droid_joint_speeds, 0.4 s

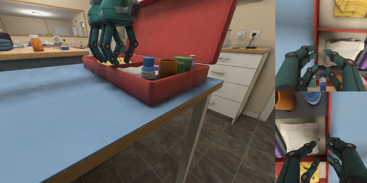R joints 133 33 -95 82 -74 74 126, 529 52 85, 8 3 -100, -62 79 -2, 24, tips 0 -21 146, 12 20 147, -12 20 146. L joints 117 50 -77 77 -78 90 2, 581 100 84, -6 -6 -100, 62 -79 1, 25, tips 0 21 146, 12 -23 147, -12 -20 146. Torso joints 373. Base. Head 0 24. Camera 186 0 130, 91 0 -41, 0 -100 0

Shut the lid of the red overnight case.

[0.07, 0.03, 0.08, -0.05, 0.10, 0.10, -0.06, 0.80, 0.000, 0.000, 0.000, 0.000, 0.000, 0.000, 0.000, 0.000, 0.000, 0.11, -0.01, 0.03, -0.08, 0.07, 0.17, -0.02, 0.81, 0.000, 0.000, 0.000, 0.000, 0.012, -0.004, 0.000, 0.000, 0.000, 0.000, 0.000, 0.000, 0.000, 0.00, 0.00]
